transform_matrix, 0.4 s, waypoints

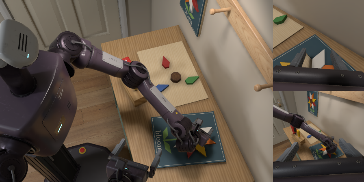R 424 -55 487, 14 91 -39, 99 -10 14, 110. L 638 262 82, 35 74 -58, 90 -43 0, 65. Base. Camera 525 -348 1340, -17 49 -86, 96 26 -4
right matrix: -0.086 0.986 0.141 0.424 0.402 -0.095 0.911 -0.055 0.912 0.135 -0.388 0.487; gripper: 0.110
left matrix: 0.245 0.904 0.349 0.638 0.522 -0.427 0.739 0.262 0.817 0.001 -0.576 0.082; gripper: 0.065
base: 0.000 0.000 0.000

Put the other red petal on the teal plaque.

right matrix: -0.086 0.986 0.141 0.424 0.404 -0.095 0.910 -0.054 0.911 0.136 -0.390 0.487
left matrix: 0.335 0.836 0.435 0.579 0.505 -0.549 0.666 0.346 0.795 -0.003 -0.606 0.173; gripper: 0.095
